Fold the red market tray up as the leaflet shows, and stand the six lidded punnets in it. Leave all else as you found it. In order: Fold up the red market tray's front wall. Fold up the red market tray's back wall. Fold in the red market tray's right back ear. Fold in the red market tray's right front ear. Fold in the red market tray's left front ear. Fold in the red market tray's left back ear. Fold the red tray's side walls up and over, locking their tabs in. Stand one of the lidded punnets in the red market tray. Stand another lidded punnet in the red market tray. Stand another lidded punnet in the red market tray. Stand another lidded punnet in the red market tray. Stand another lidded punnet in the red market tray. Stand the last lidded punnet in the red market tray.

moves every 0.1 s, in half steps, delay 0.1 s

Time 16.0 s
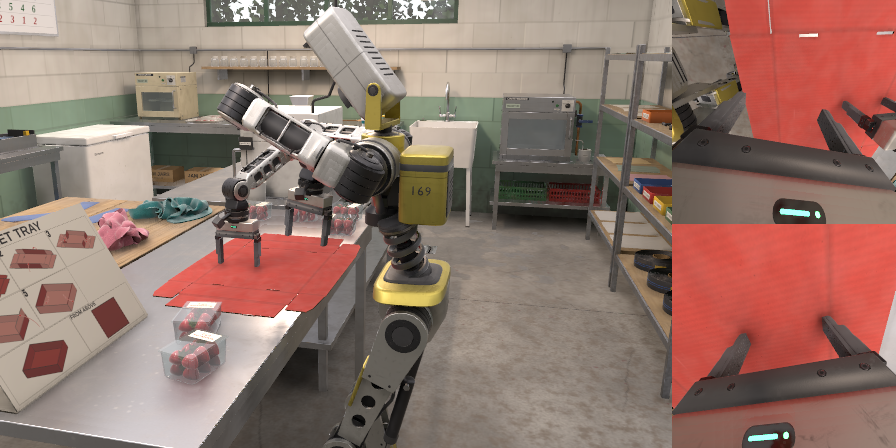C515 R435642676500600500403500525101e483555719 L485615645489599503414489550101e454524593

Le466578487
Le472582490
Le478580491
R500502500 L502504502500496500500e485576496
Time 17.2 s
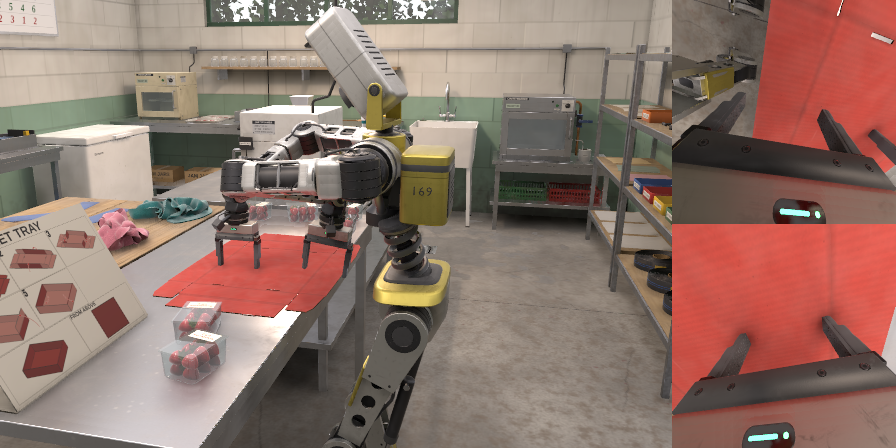C515 R435644676500600500403500525101e483557719 L497640648486599503404486524101e449566603

hold
L496502501
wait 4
L496500503
L494500503
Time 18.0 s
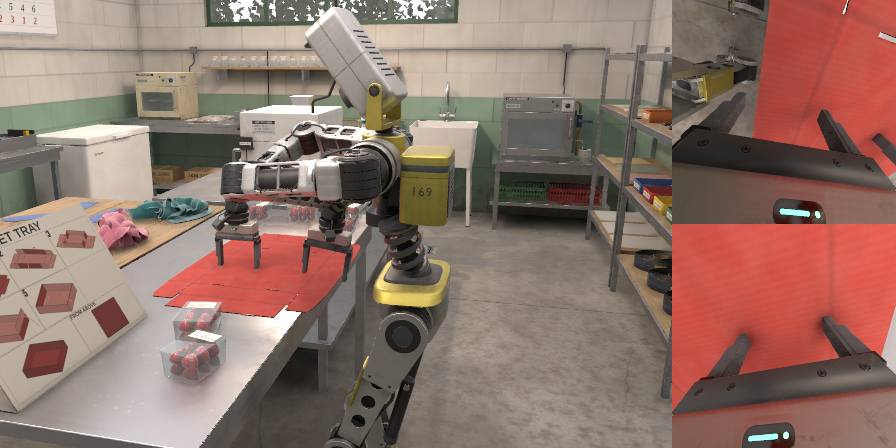C515 R435644676500600500403500525101e483557719 L497641648486599504404486524101e449567602

hold
hold
hold
L494514499
L492524499500502498500
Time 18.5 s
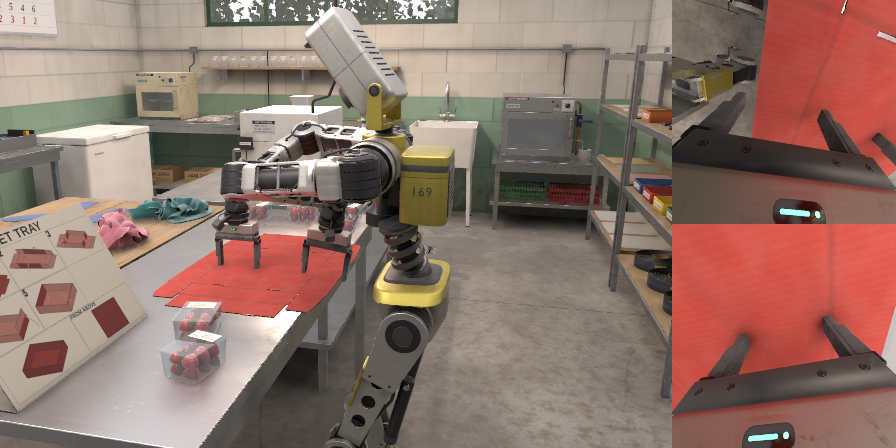C515 R435644676500600500403500525101e483557719 L496641648486599504404486524101e449567602

L486518502
L482506505
L479502505
L477500505
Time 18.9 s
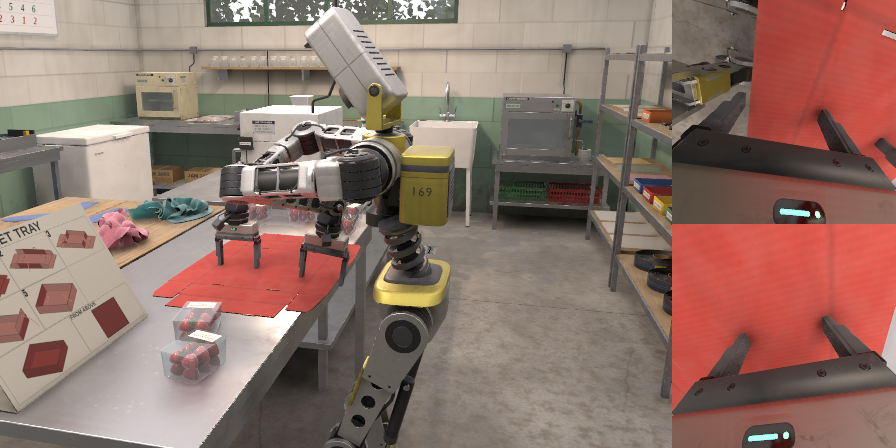C515 R435644676500600500403500525101e483557719 L494644648487599504404486525101e449569601

L480496505
L480488505
L479480505
L477474507
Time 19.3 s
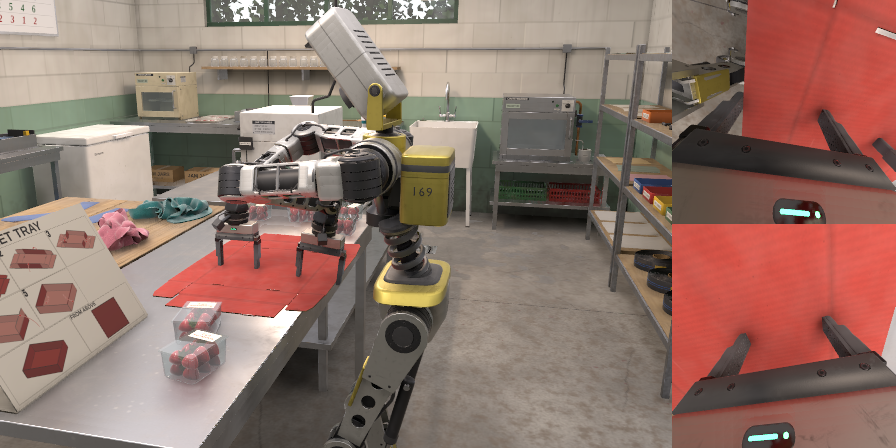C515 R435644676500600500403500525101e483557719 L493643648489599504404488526103e448568599

L473466508497498496500
L469458511497498490500
L461458512499498494500
L458464514500498500494
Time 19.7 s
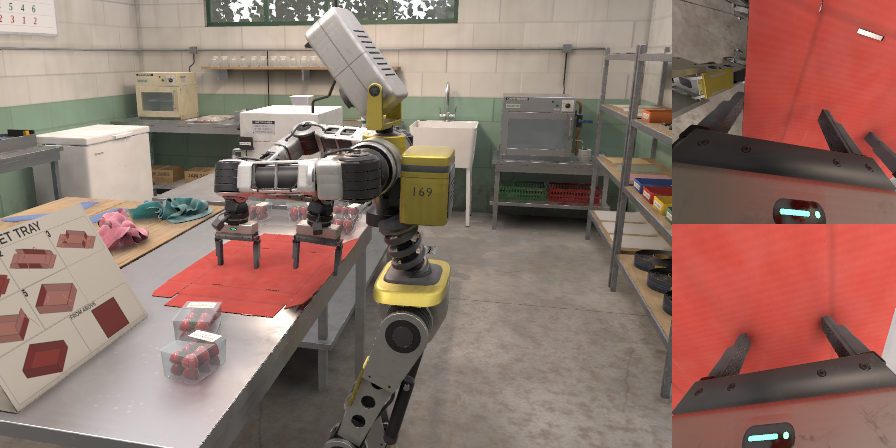C515 R435644676500600500403500525100e483557719 L490637649493600501404493526103e446564596

L456470515
L450476515503498504480
L450488515
L453500513501498504477
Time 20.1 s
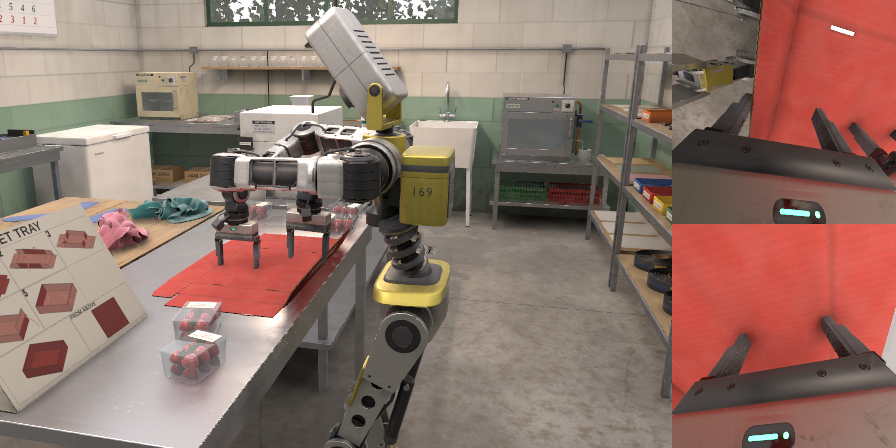C515 R435644676500600500403500525100e483557719 L484629650495600501404495526079e445560593

L461504510
L467508509501500504481
L469512507
L471514506500498502494
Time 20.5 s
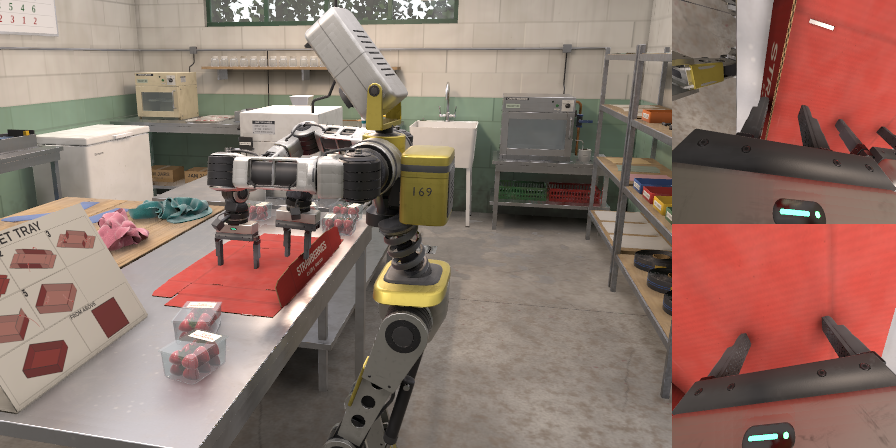C515 R435644676500600500403500525100e483557719 L477629652495600501404494526039e444560591

L471518506500498502500
L473514506
R506526501e498504498 L488488504500500500500
R508518501 L502458502500502498509
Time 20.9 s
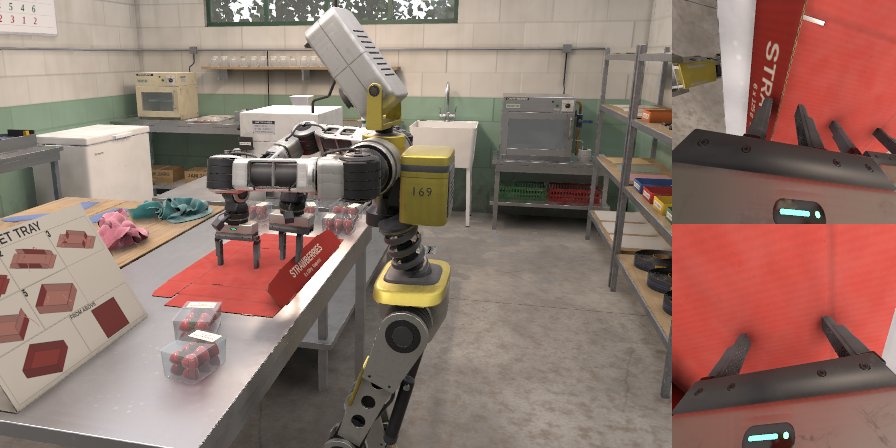C515 R435644676500600500403500525100e483557719 L473632653494600502403494525033e444561590

R508508501 L505446503497516496500
R506498501 L501454508497534496514
R504488501 L492476517497552496500
R498478502 L481498521497564496513
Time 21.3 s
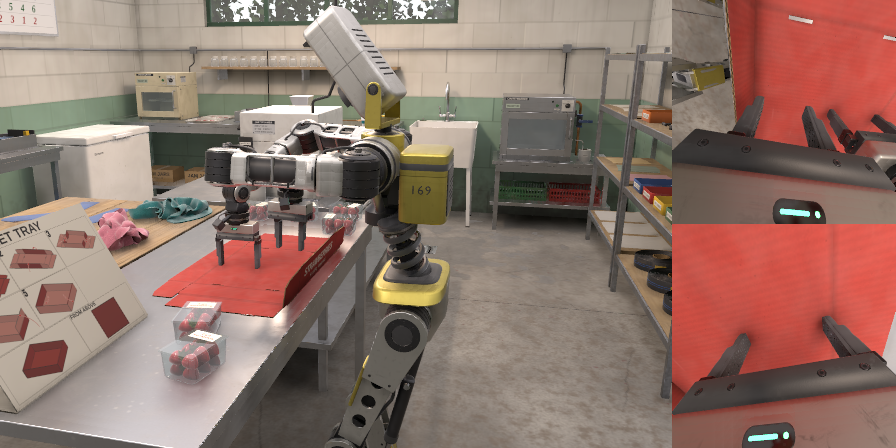C515 R435643676500600500403500525101e483556719 L473622654497600501407497537055e444556589

R487476506 L477510524497570496500
R476478514500500498500 L479516521500570498510
R465488521499500496500 L484522516500570500500
R455498525497500496500 L490530512500572500509
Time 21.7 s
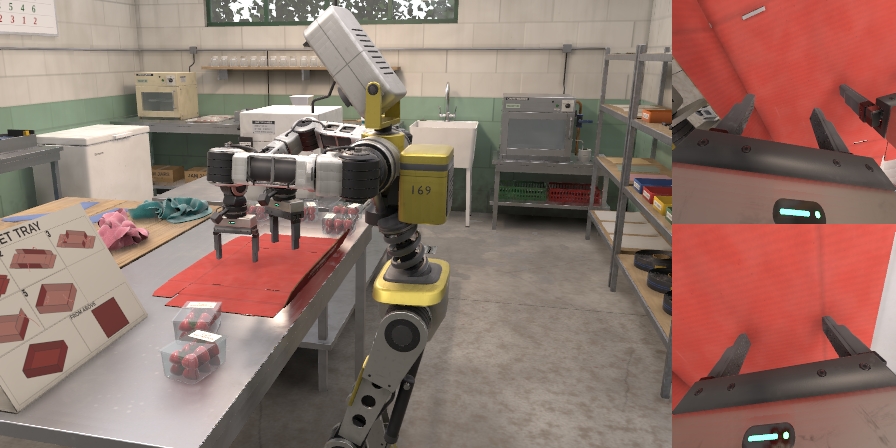C515 R433638678500600500403500525101e483554719 L469623659500600500436500577078e445557592

R451502527497500496500 L493536507500572500500
R451502527499500496500 L497538505500570500509
R451502527e479514469 L497540505500570500500
R453502527500500498500 L499542504500568500504
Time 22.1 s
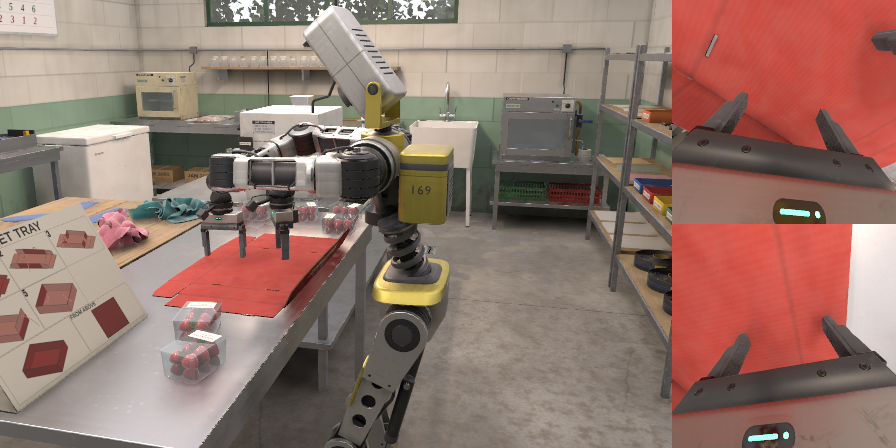C515 R423638683504600498403504525101e481558715 L468630661500600500484500599096e445561594

R453502527499500496500 L498546502500552500500
R459506522 L498548502500536500500
R474516514 L500548502500518500500
R487520508 L500542500
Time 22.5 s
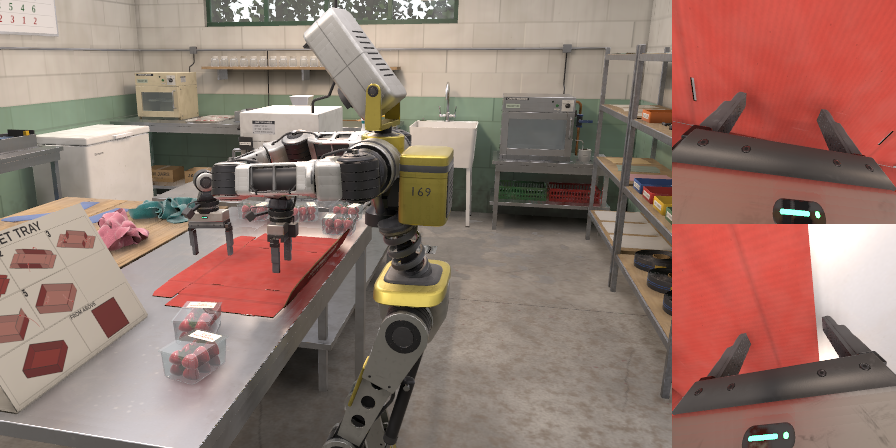C515 R413639689507600498403507525101e476563707 L467640661500600500523500597100e446566595

R495520505 L498532500
R498518502500502500500 L494528499
R498514500 L492530499
R496508503
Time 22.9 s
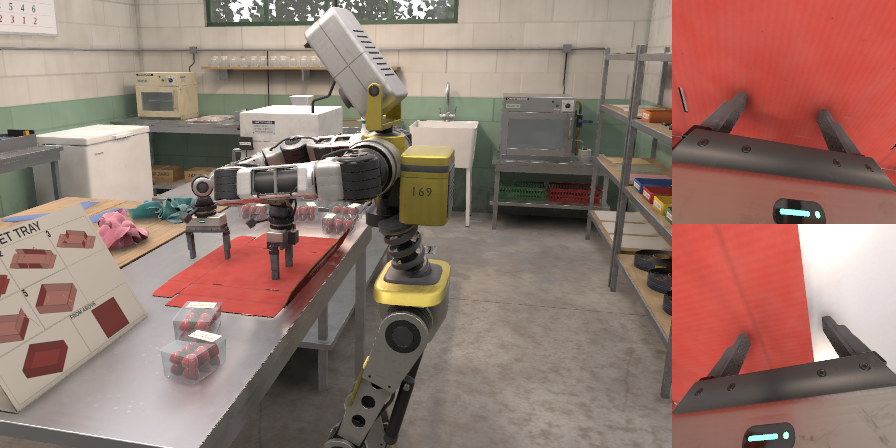C515 R412642690506600498404507525101e476566703 L467644662500600500526500597100e447568596

hold
hold
hold
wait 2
R494504503
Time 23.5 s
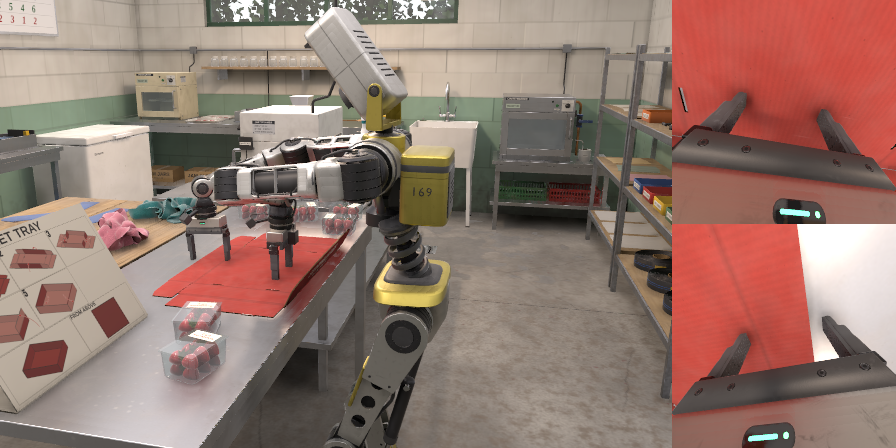C515 R412643690506600498404507526101e475567703 L467644662500600500526500597100e447568596

hold
R496506503
hold
hold
R510504497
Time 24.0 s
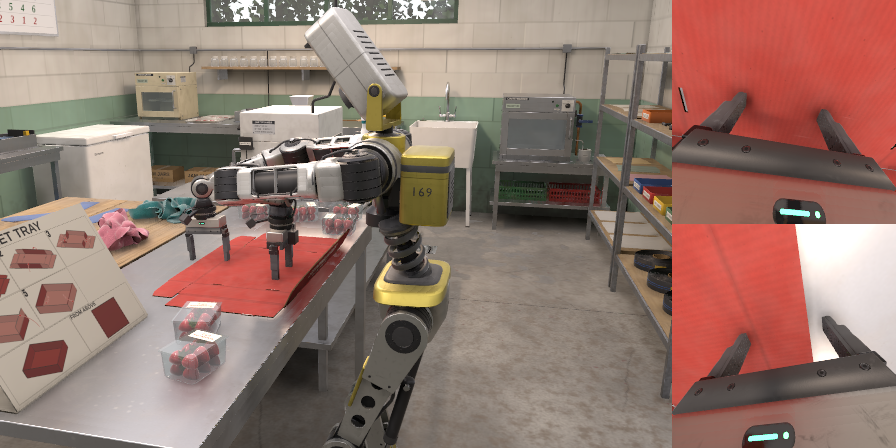C515 R411643690506600498404507526101e475567703 L467644662500600500526500597100e447568596

R521504491
R525504490
R523502493
R516502496e504486514
